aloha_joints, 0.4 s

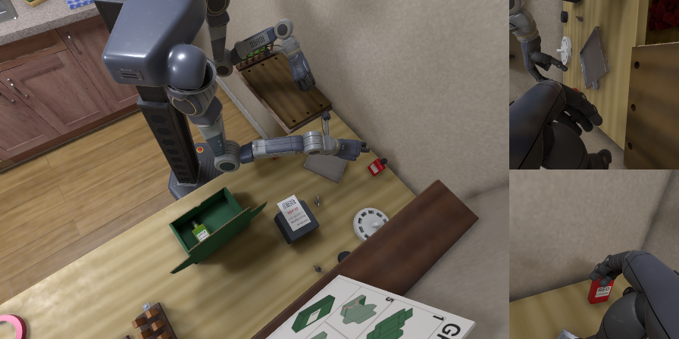R joints 16 22 -20 84 17 -40 19, 646 -149 121, 42 39 -82, 90 -22 36, 75, tips 15 2 124, 23 92 125, 6 92 125, -10 40 66, -22 39 59. L joints 24 9 -20 115 37 -86 -93, 470 142 142, 61 9 -79, -8 100 6, 30, tips 15 -24 124, 21 -69 125, 4 -70 126, -12 -70 122, -27 -72 109. Torso joints 658. Base. Camera 223 -665 953, 5 43 -90, 100 4 7
[0.423, 0.163, -0.353, 2.000, 0.647, -1.502, -1.620, 0.31, 0.015, -0.024, 0.124, 0.021, -0.069, 0.125, 0.004, -0.070, 0.126, -0.012, -0.070, 0.122, -0.027, -0.072, 0.109, 0.287, 0.376, -0.357, 1.460, 0.300, -0.698, 0.340, 0.78, 0.015, 0.002, 0.124, 0.023, 0.092, 0.125, 0.006, 0.092, 0.125, -0.010, 0.040, 0.066, -0.022, 0.039, 0.059, 0.658, 0.000, 0.000, 0.000]

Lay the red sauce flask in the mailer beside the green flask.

[0.423, 0.163, -0.353, 2.000, 0.647, -1.502, -1.620, 0.31, 0.015, -0.024, 0.124, 0.021, -0.069, 0.125, 0.004, -0.070, 0.126, -0.012, -0.070, 0.122, -0.028, -0.072, 0.109, 0.053, 0.476, -0.130, 1.308, -0.220, -0.742, 1.140, 0.78, 0.015, 0.002, 0.124, 0.023, 0.092, 0.125, 0.006, 0.092, 0.125, -0.010, 0.040, 0.066, -0.021, 0.039, 0.060, 0.658, 0.000, 0.000, 0.000]
